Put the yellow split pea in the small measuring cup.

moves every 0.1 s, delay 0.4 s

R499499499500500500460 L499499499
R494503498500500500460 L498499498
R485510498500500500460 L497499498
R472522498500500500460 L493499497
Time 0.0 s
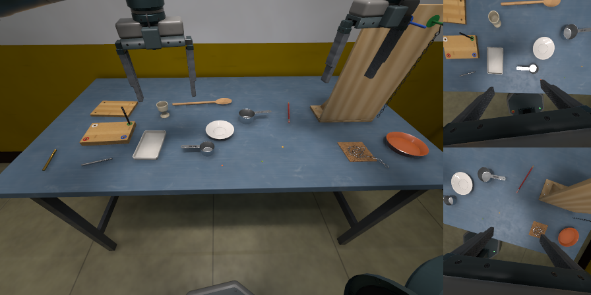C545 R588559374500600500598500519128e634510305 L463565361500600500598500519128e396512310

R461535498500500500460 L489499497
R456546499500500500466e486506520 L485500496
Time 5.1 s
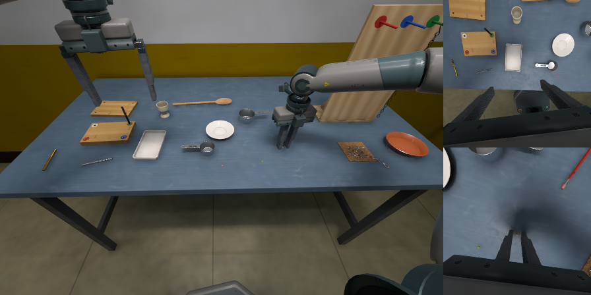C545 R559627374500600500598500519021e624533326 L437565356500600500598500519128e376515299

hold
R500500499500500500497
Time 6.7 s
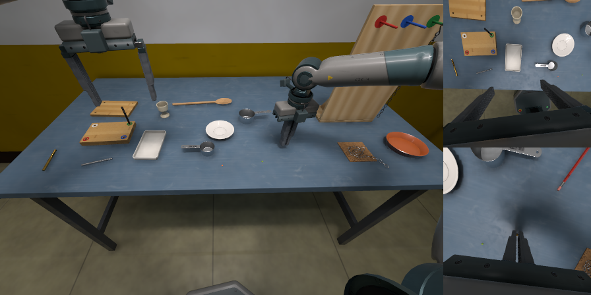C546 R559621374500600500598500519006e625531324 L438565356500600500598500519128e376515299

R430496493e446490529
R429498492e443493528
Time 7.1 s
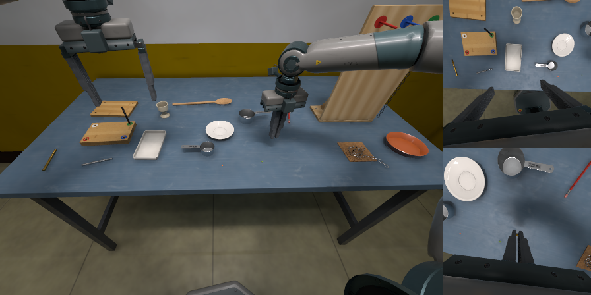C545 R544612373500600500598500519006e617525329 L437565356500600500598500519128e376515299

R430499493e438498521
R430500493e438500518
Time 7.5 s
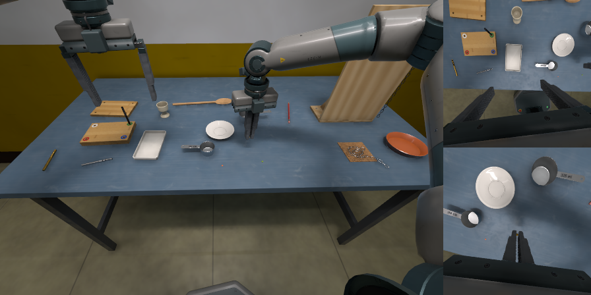C546 R522612371501600500598499519006e599521338 L438565356500600500598500519128e376515299

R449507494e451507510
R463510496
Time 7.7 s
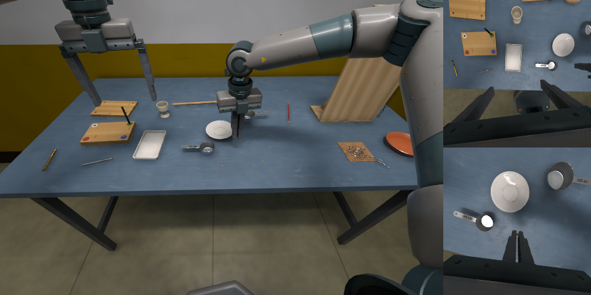C546 R510611370501600500598500519006e590521341 L438565356500600500598500519128e377515299

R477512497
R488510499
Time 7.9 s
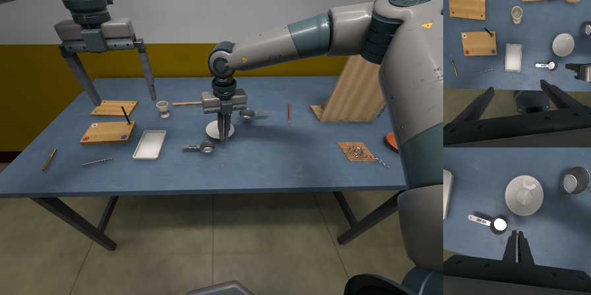C546 R499612369501600500598499519006e579520344 L438565356500600500598500519128e377515299

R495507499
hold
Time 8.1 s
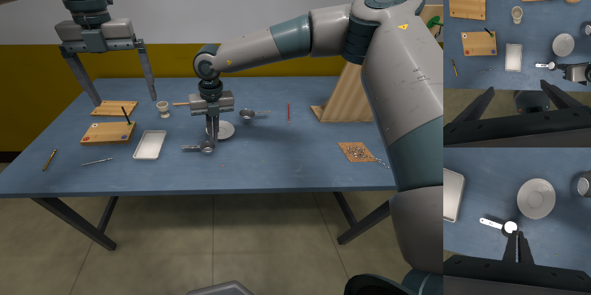C546 R491613368501600500598499519006e571521346 L438565356500600500598500519128e377515299

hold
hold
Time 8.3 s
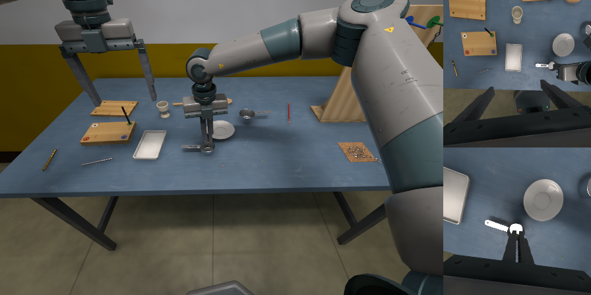C546 R487615368500600500598500519006e566522347 L438565356500600500598500519128e377515299

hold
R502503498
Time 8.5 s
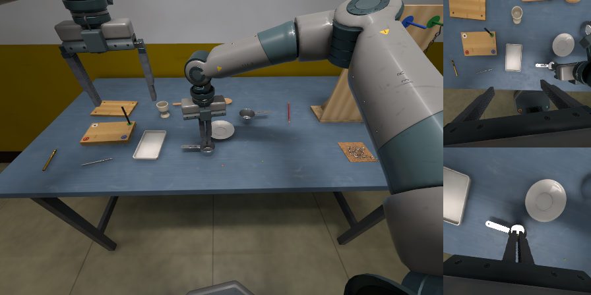C546 R486617368500600500598500519006e565523347 L438565356500600500598500519128e377515299

R502508498
R502514498
R501519499
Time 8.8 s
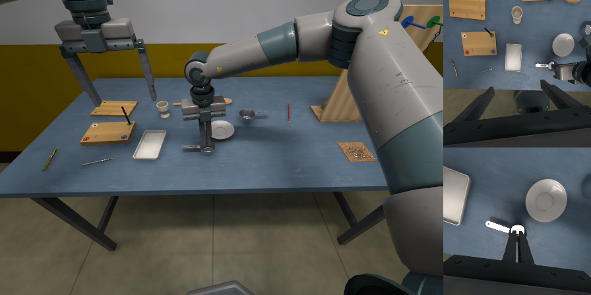C546 R486617368500600500598500519006e565524347 L438565356500600500598500519128e377515299

R501519499
R501517499
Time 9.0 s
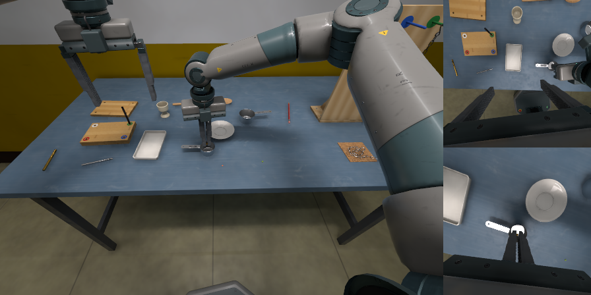C546 R487617368500600500598500519006e565524347 L438565356500600500598500519128e377515299

R501512499
R501508499
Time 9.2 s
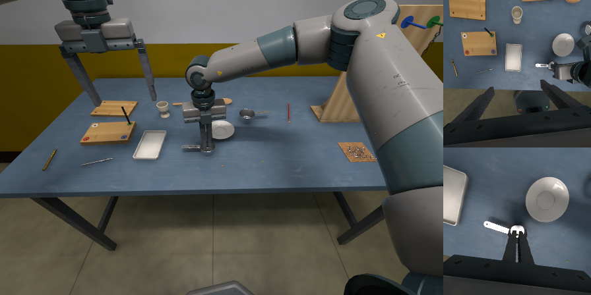C546 R487620368500600500598500519006e565525347 L438565356500600500598500519128e377515299

hold
hold
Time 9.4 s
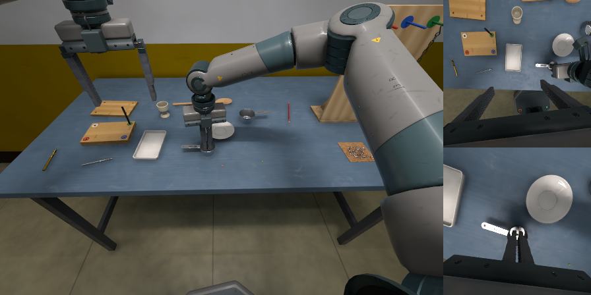C546 R487623368500600500598500519006e565527348 L438565356500600500598500519128e377515299

R500500499
hold
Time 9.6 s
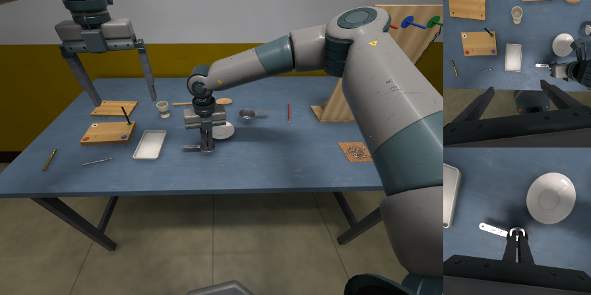C546 R487625368500600500598500519006e565529348 L438565356500600500598500519128e377515299

hold
R500499499500500500510
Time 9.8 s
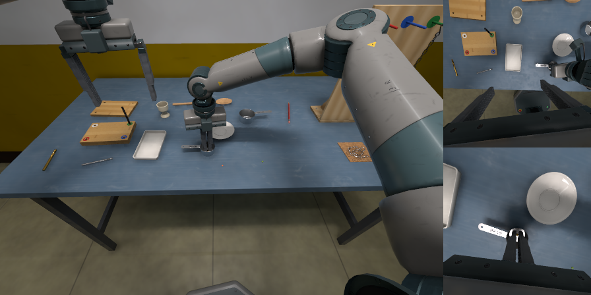C546 R487626368500600500598500519006e565529348 L438565356500600500598500519128e377515299

R501499499500500500507
hold
hold
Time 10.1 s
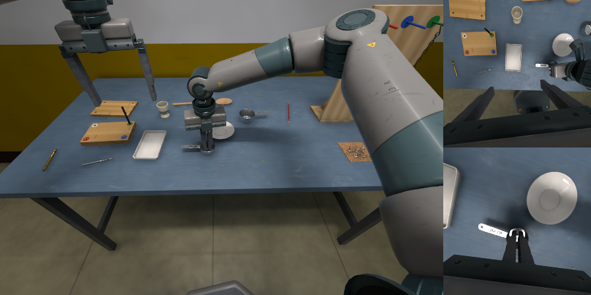C546 R487626368500600500598500519006e565529349 L438565356500600500598500519128e377515299

R500494499
R500485499
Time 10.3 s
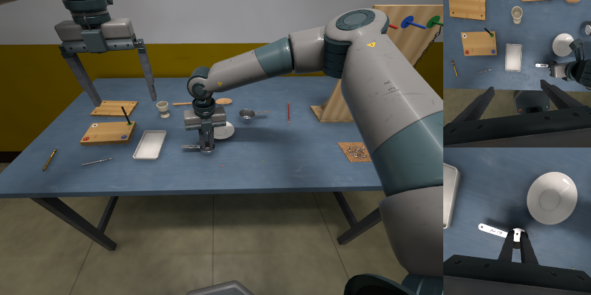C546 R487626368500600500598500519015e565529349 L438565356500600500598500519128e377515299

R500471499e500484496
R501457499e503475493
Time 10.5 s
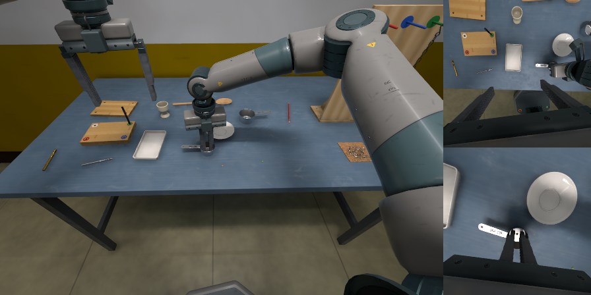C546 R487626368500600500598500519013e565529349 L438565356500600500598500519128e377515299

R501446499
R501441499
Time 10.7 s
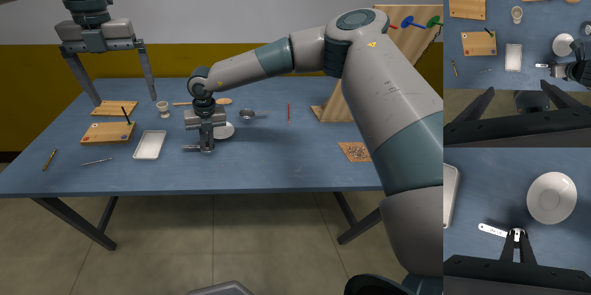C546 R487626368500600500598500519013e565529348 L438565356500600500598500519128e377515299

R501446499
R500456499
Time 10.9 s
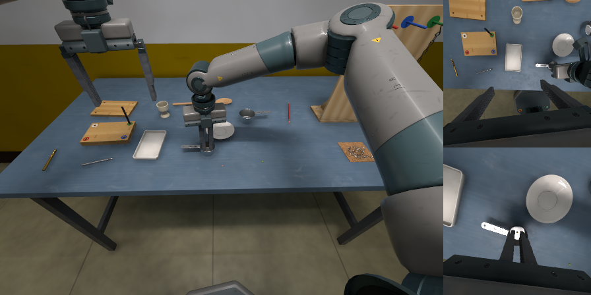C546 R487621368500600500598500519013e565527348 L438565356500600500598500519128e377515299

R500470499
R500483499
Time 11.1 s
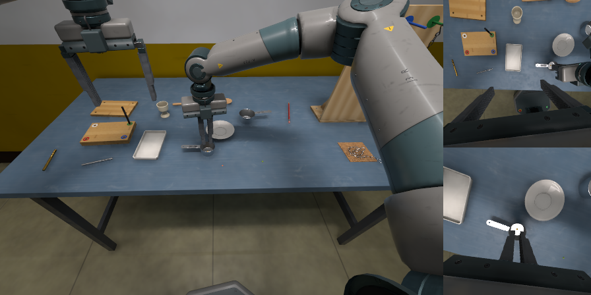C546 R487612368500600500598500519013e566522346 L438565356500600500598500519128e377515299

hold
R501497499
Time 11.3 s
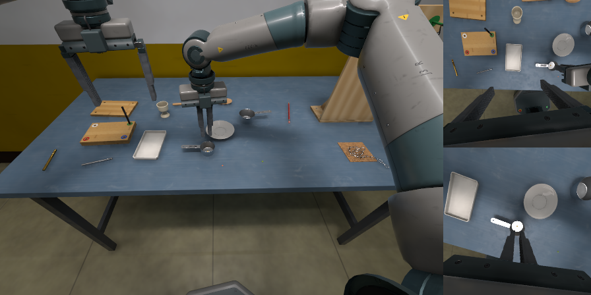C546 R487603368500600500598500519013e567517345 L438565356500600500598500519128e377515299

hold
hold
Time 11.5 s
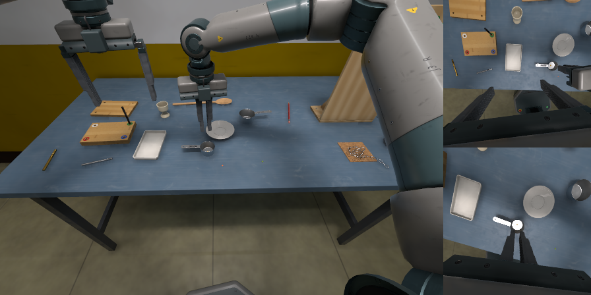C545 R487598368500600500598500519013e567515344 L438565356500600500598500519128e377515299

hold
hold
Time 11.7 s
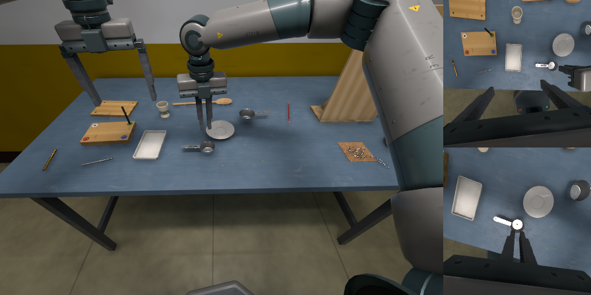C546 R487598368500600500598500519013e567514344 L438565356500600500598500519128e377515299

hold
hold
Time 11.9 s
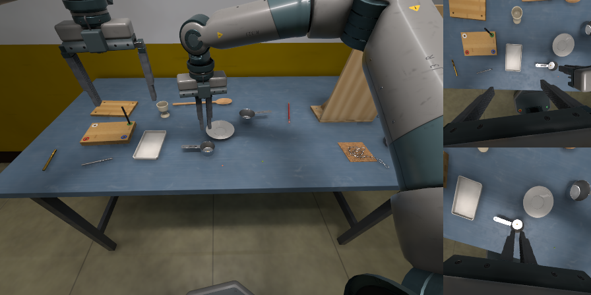C546 R487597368500600500598500519013e567514344 L438565356500600500598500519128e377515299

hold
hold
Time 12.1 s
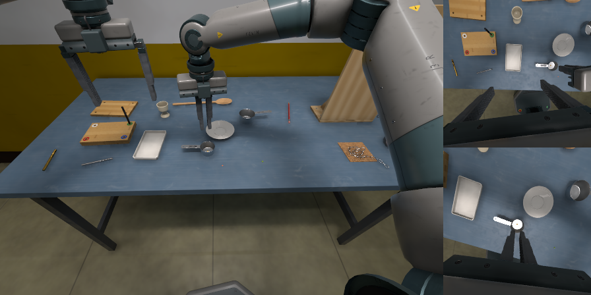C546 R487597368500600500598500519013e567514344 L438565356500600500598500519128e377515299

hold
hold
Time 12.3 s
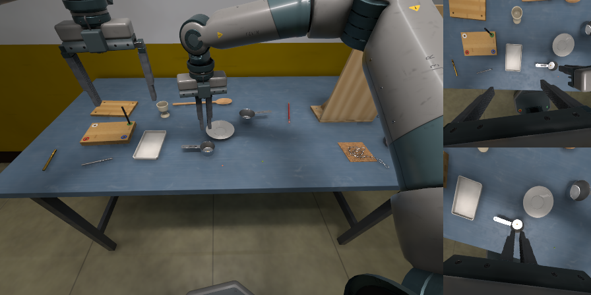C546 R487597368500600500598500519013e567514344 L438565356500600500598500519128e377515299

hold
hold
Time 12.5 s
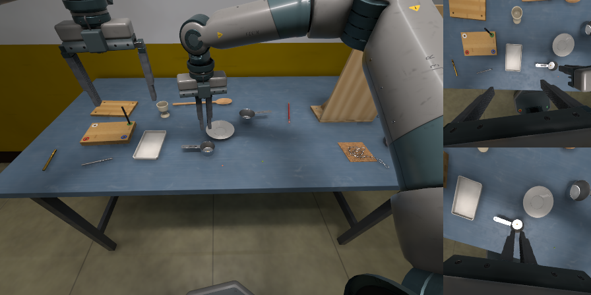C546 R487597368500600500598500519013e567514344 L438565356500600500598500519128e377515299

done
